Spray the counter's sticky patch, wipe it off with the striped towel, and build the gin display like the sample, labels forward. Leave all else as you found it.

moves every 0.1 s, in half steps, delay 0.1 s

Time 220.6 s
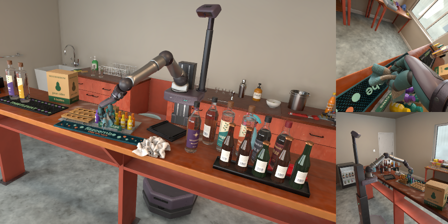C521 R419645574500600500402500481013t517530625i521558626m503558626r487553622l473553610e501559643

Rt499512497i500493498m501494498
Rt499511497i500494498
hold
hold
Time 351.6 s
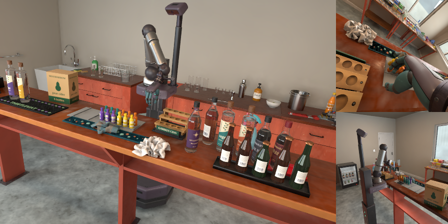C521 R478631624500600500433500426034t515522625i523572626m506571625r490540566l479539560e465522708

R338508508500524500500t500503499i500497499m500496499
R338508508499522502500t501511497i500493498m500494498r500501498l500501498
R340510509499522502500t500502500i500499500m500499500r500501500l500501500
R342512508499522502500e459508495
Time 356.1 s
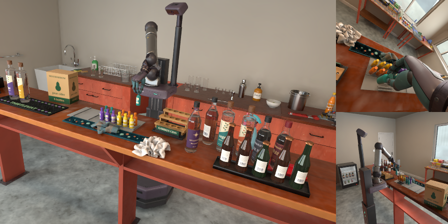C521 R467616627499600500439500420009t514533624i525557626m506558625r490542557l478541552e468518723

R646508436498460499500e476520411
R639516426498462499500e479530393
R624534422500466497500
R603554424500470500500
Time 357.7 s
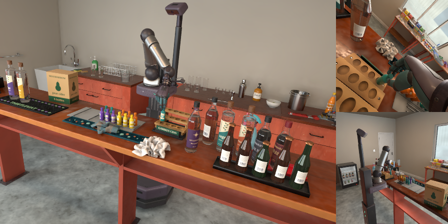C521 R504632605500600500470500405010t515533624i524557626m506558625r490543557l478541551e465530691

R498512499
R497512500
R499510502
R499510504
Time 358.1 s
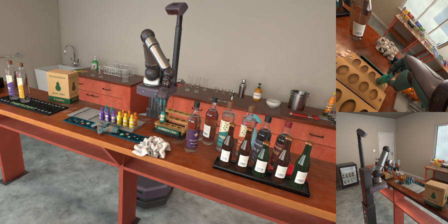C521 R504634605500600500469500405010t515533624i524557626m506558625r490543557l478541551e466531689

R499510504
R499512504
R499512502
R498510503
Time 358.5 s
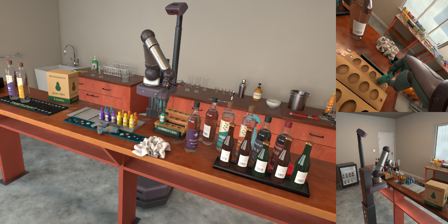C521 R504636605500600500469500405010t515533624i524557626m506558625r490543557l478541551e466531688

R498508503
hold
hold
hold
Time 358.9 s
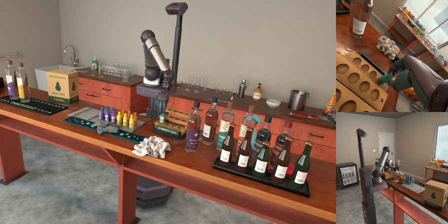C521 R504638605500600500469500405009t515533624i524557626m506558625r490543557l478541551e466532688

Rt501506499i499495499m500499500
R499496502t500502500i500498500
R496482502t500499500i500501500m500501500
R489468505500498500500t500497500i500504500m500503500
R462462507500494500500t500495500i500506500m500506500e474484533
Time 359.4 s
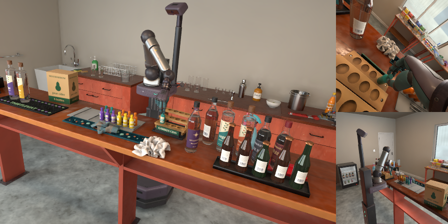C521 R503637605500600500469500405012t514531624i524558626m506558625r490543557l478541551e466531689

R432466512500488500500t501492500i500511499m500509500r500500503l500499501e461480543
R395480515500482500500t501496500i500508499r500498506l501498505e447480553
R367492516500476500500i500505500r500499504l500499504e439482557
R351500520500474500500t500501500r500497504l501499503e429490557
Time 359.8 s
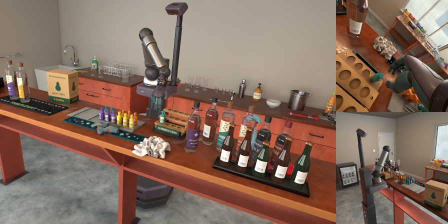C521 R492632606500600500476500403027t515525624i524568625m506567625r490542561l478540554e458528697

R343502521500472500500r500498504l500500502e417498556
R342502523498472499500e398512554
R340504522500472500500l500500502e375528555
R340504522500472500500r500501501e353550558
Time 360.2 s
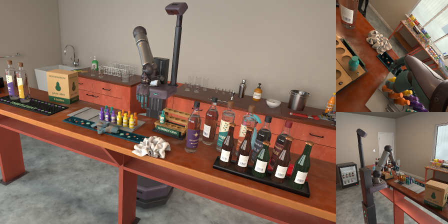C521 R467633609500600501492501400027t515526624i524568626m506568625r490539565l478540557e443528706

R339504520499472502500r500501501l501500502e338572565
R337506522497472500500
R342510523497474500500
R359516520500476500500
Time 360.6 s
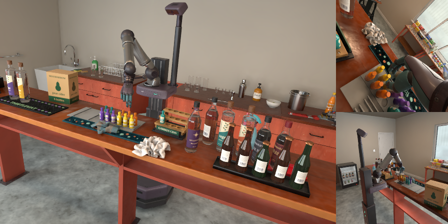C521 R441634612500600500508500400027t515526624i524568626m506568625r490540566l479540559e417542717

R385522518500480500500
R425530512500486500500
R458534506
R483526503
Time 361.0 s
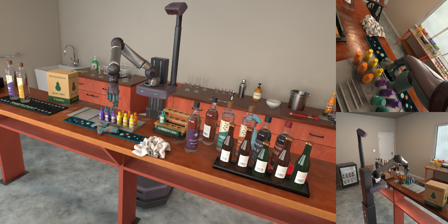C521 R423638614500600500518500402027t515526624i524568626m506568625r490540566l479540559e404555723

hold
hold
hold
hold
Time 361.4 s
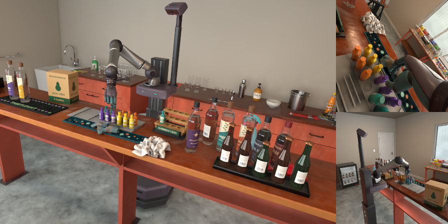C521 R422640614500600500518500402027t515526624i524568626m506568625r490540566l479540559e403556723

hold
hold
R504500501
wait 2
R503498502
hold
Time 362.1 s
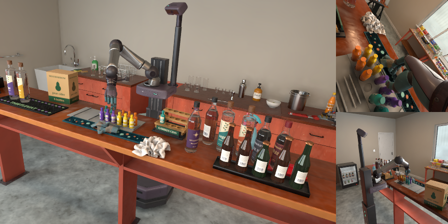C521 R422640614500600500518500402027t515526624i524568626m506568625r490540566l479540559e404555722

hold
R502512501e492512497
R500526500
R500538500500498500500
R502538501
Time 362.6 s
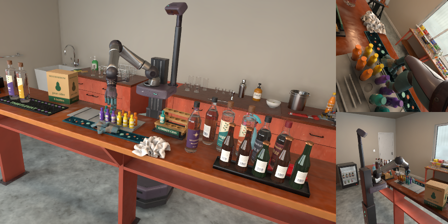C521 R422644614500600500519500402027t515526624i524568626m506568625r490540566l479540559e402557721

R502528501
hold
hold
hold
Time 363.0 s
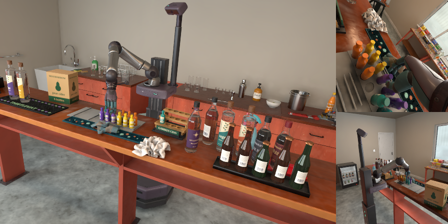C521 R422647614500600500519500402027t515526624i524568626m506568625r490540566l479540559e402559720

hold
Rt500505500i500494500m500496500
hold
Ri500493499m500496500
Rt500504500i500493499m500495500
Rt500504500i500494500
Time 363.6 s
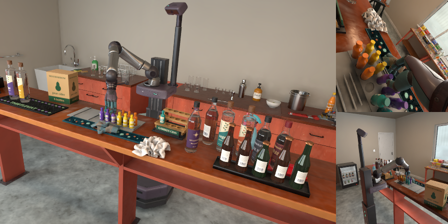C521 R422647614500600500519500402017t515530624i524562625m506564625r490540566l479540559e402559720

Rt500504500m500495500
Rt500499500i499495500m500495500
Rt500499500i499500500m500495500
Rt500505499i499498499m500500499
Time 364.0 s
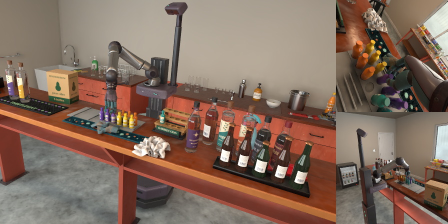C521 R422647614500600500519500402011t515531625i524557626m506559626r490540566l479540559e402559720

Rt501511498i499497499m500500499r500500498l500500499
R502486501r500500497l500500497
R503462500t500507498
R507426490499502502500t500505498m500497498r500500497
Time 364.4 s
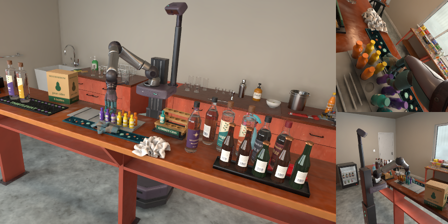C521 R422647614500600500519500402010t515534625i524558626m506560625r490540564l479540557e402558720

R513388479499504502500r500500497l501501498
R521364468500506500500t501506498l501501498e534454498
R532356456500508500500t501507498m500497499r500500497l500501498e539454487
R553376442500512500500t501508498i499495498l500500498
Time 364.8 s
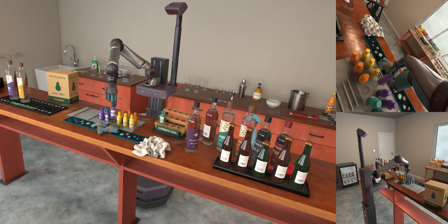C521 R424629610500600500517500401010t515533624i524557626m506559625r490540561l479541555e407551721

R578408418500518500500r500501497l500500498
R607442402500524500500l500501498
R626466396500530500500e597456388
R641478405500534500500e609460392
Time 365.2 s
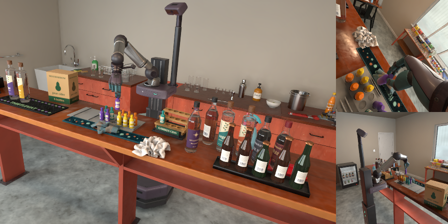C521 R436615597500600500507500400010t515533624i524557626m506559625r490541558l478541552e420543707

R652482421499536502500r500501499e617466402
R660482444497538500500e623468417
R668482467497538500500e623470434
R671484494497538500500e620472452
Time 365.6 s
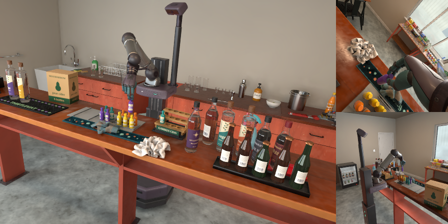C521 R461613584500600501486501401010t515533624i524557626m506559625r490542557l478542552e439537692

R670484518499536502500
R666484540499536502500
R661484558500534500500
R643496568498530499500
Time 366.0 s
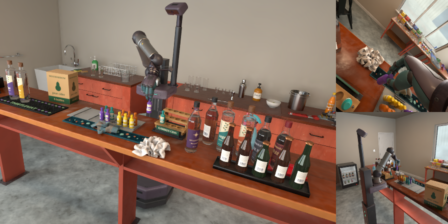C521 R489610586499600500466500406010t515533624i524557626m506559625r490542557l478542552e458533688

R619516570498524499500e565492493
R591552562500518500500
R565590553500514500500
R542608538
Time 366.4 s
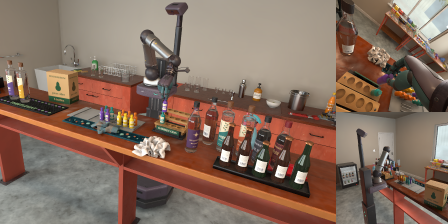C521 R509614596500600500454500411010t515533624i524557626m506559625r490542557l478542552e467532687

R523602527
R510572517501502498500
R503540510
hold
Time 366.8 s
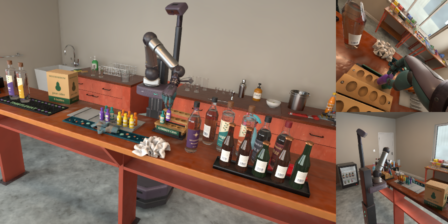C521 R513630600500600500451500413010t515533624i524557626m506559625r490542557l478542552e471535682

hold
hold
hold
hold
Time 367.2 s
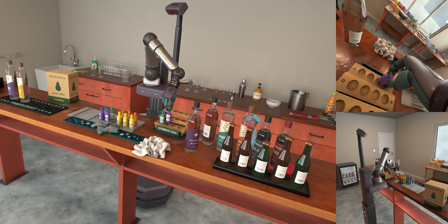C521 R513631600500600500451500413010t515533624i524557626m506559625r490542557l478542552e471535682

R498496503
R495496504
hold
hold
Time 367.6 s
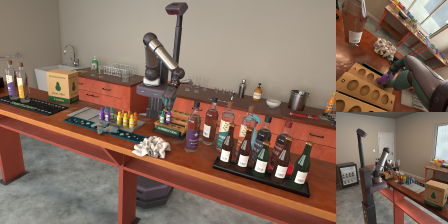C521 R513631600500600500451500413010t515533624i524557626m506559625r490542557l478542552e471535682

hold
Rt502508498i500496499m499496499r500501499
hold
hold
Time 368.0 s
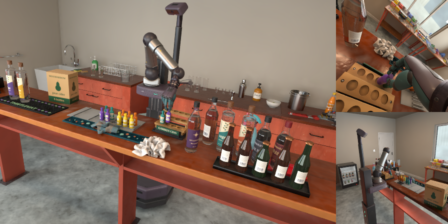C521 R513631600500600500451500413010t515533624i524557626m506559625r490543557l478542552e470535682

R499500502
R499504502
R500508500e498510489
R500512500e499510487
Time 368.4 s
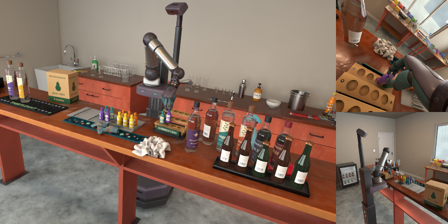C521 R513632600500600500451500413009t515534624i525557626m505559625r490543556l478542552e470536681

R500512500e499510487
R499512502e503508490
R500510503e502506491
R500510503
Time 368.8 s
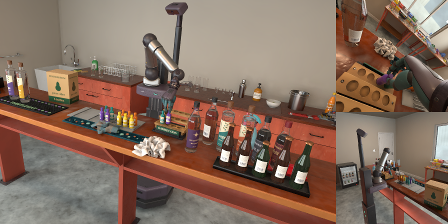C521 R513634600500600500451500413009t515534624i525557626m505559625r490543556l478542552e470537680

R500510503
R498512503
R498512503
R498510503
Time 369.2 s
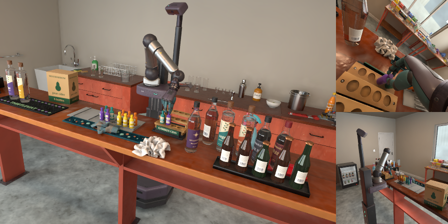C521 R513636600500600500451500413009t515534624i525557626m505559625r490543556l478542552e471538679

R500508503
hold
hold
R498500503
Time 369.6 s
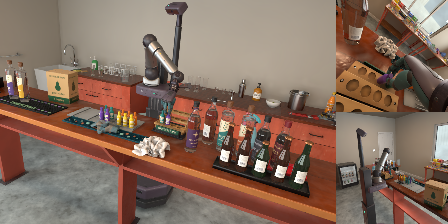C521 R513637600500600500451500413009t515534624i525557626m505559625r490543556l478542552e471538678

hold
hold
Rt500505499i499497499m500498499
Rt500501500i500499500m500499500
Rt500498500i500502500m500502500
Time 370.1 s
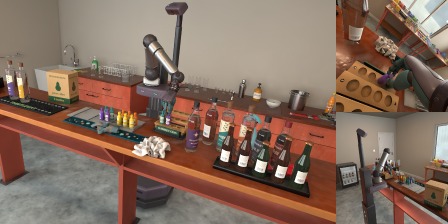C521 R513637600500600500451500413010t515533625i524557626m505559625r490543556l478542552e471538678

Rt500497500i500504500m500504500
Rt500494500i501509500m500507500r500500501l500500501
Rt500492500i500511500m500509500r500499502l500500503
Rt500494500i499508500m501506500r500498506l501498505
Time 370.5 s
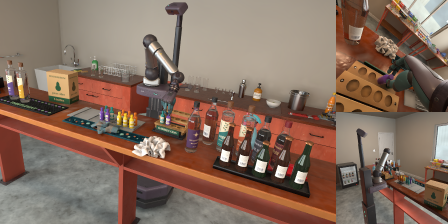C521 R513638600500600500451500413023t515527625i525565626m505565625r490543557l478542553e471538678

Rt500499500r500499504l500499503
Rt500501500i499500500l501498504
Rr500500502
R498492503l501499503
R495476504499498502500r500500502l500500502
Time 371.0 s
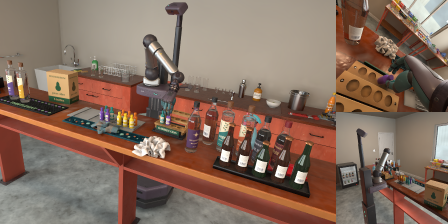C521 R513638600500600500451500413027t515526625i524568626m506568625r490541562l479539558e471538678

R485460507499494502500r500500502
R461444513500482500500
R429444519500470500500r500500502
R389456525500454500500r500499501e416456587
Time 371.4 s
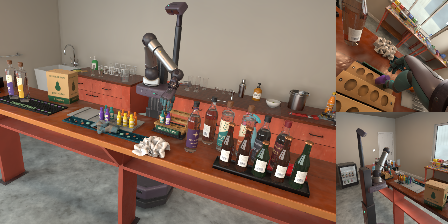C521 R510631601500600500456500410027t515526625i524568626m506568625r490541564l478539559e467533685

R363476531500442500500r500499501e404464593
R348502535500436500500e393478585
R347522536498434499500e381500574
R347538536500434500500e353530558
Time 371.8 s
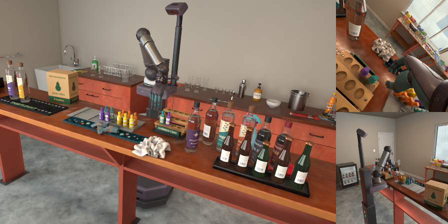C521 R488628605499600500486500401027t515526625i524568626m506568625r490540566l478539559e450529699

R351544534500436500500
R366540530498442499500
R389534525498452499500
R424532519498468499500
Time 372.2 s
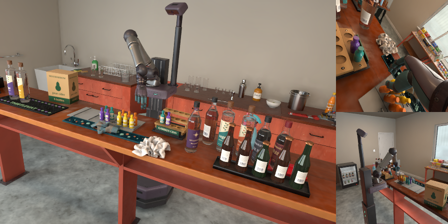C521 R465635610500600500521501402027t515526625i524568626m506568625r490540566l478539559e423540707

R457530511
R484522505500492500500
R498512503
hold
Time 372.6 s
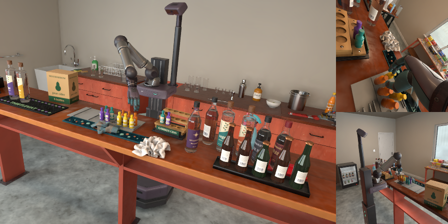C521 R458640612500600500532500405027t515526625i524568626m506568625r490540566l478539559e415547709

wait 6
R502500501
hold
hold
hold
R500512503
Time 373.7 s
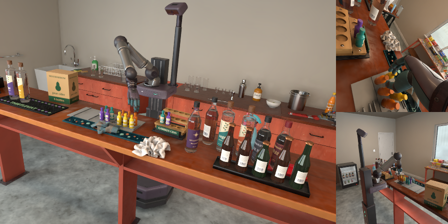C521 R458640612500600500532500405027t515526625i524568626m506568625r490540566l478539559e415547708

R500526503
R500538503
R499538502
R500528503
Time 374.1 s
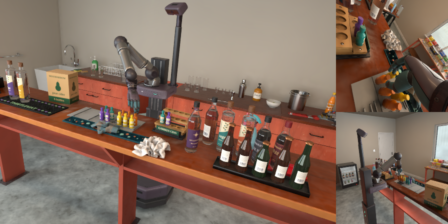C521 R458645612500600500532500405027t515526625i524568626m506568625r490540566l478539559e415548706

hold
R500504503
hold
hold
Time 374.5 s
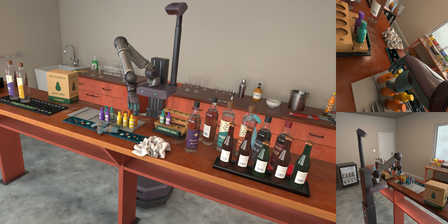C521 R458647612500600500532500405027t515526625i524568626m506568625r490540566l478539559e416548705

Rt500506500i500493500m500495501
Rm500495501
Ri500493500m500495500
Rt500505499i500493499m500494499
Rt500505500i500493500m500494500
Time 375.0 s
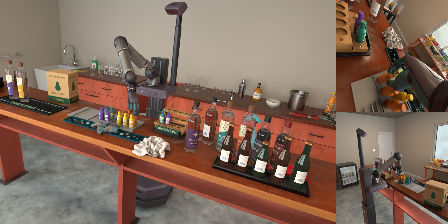C521 R458647612500600500532500405015t515531625i524561626m506563626r490540566l478539559e416548705

Ri500493500m500494500
Rt500499500i500499499m500495500
Rt501504499i499496499m500498499
Rt501509497i499495498m500497498r500500499l500500499
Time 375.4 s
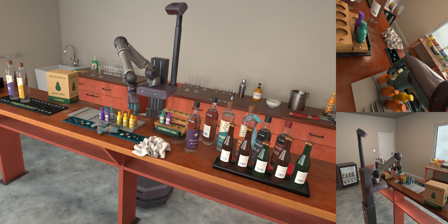C521 R458647612500600500532500405011t515531625i524557626m507558626r490540566l478539559e416548705

Rt501511497m500498498r500500497l501500497
R502488501t501508498e496502505
R503466500r500500497e493498512
R509432492r500500497l500500498e493496520
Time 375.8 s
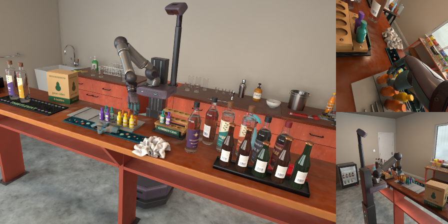C521 R458647612500600500532500405010t515533625i525556626m507558625r490540563l479539557e415548705

R514400481499498502500l500500498e496492519
R534384463500494500500
R559388444500488500500t502509498r499501498l500501498
R587404430500484500500i498494498m499497499
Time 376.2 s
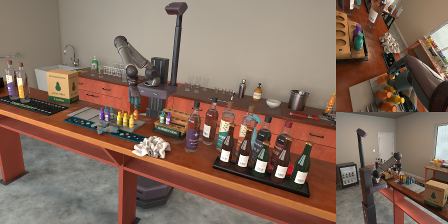C521 R461632607500600500533500406010t515532625i525556626m507558625r491540561l479539555e415547706

R611420423500480500500t502510498r500501498l500501498
R627428429500480500500r500501498l500501498e549514410
R637432442500478500500e555514411
R643434461500478500500e561510421
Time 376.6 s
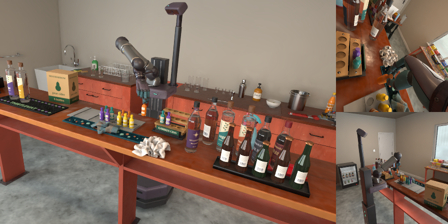C521 R479618595500600500543500410009t515533625i524557626m506558625r490541558l478541552e423549693

R647434479498478499500t501509497r500501499e567502433
R644442497498478499500e566496444
R634454510498480499500e562494456
R617488519500484500500e553498462
